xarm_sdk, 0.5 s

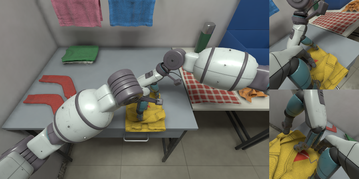R 653 -53 812, -1 -1 -100, 1 100 -1, 110, tips 21 -7 153, 30 124 154, 6 123 154. L 541 -35 844, -17 -5 -98, -95 26 16, 45, tips 21 -25 153, 30 -91 154, 6 -90 155. Base. Head 0 49. Camera 225 0 1354, 66 0 -75, 0 -100 0
right.set_servo_cartesian([652.7, -53.4, 812.0, -179.7, -0.5, 179.2])
right.set_gripper_position(787)
right.move_thumb(20.9, -7.1, 153.4)
right.move_index(29.9, 123.5, 154.2)
right.move_middle(5.6, 123.3, 154.5)
left.set_servo_cartesian([540.9, -35.2, 843.9, 170.9, -5.3, -104.2])
left.set_gripper_position(319)
left.move_thumb(21.4, -25.3, 153.0)
left.move_index(29.7, -90.5, 154.4)
left.move_middle(6.0, -90.4, 154.8)
base.move(0.0, 0.0, 0.0)
head.move(-0.1, 48.6)

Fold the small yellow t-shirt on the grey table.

right.set_servo_cartesian([652.7, -53.3, 807.9, -179.7, -0.5, 179.2])
right.move_thumb(21.0, -7.1, 153.5)
right.move_index(29.9, 123.6, 154.2)
right.move_middle(6.6, 123.3, 154.5)
left.set_gripper_position(318)
left.move_thumb(21.3, -25.5, 153.0)
left.move_index(29.7, -90.3, 154.4)
left.move_middle(6.0, -90.3, 154.8)
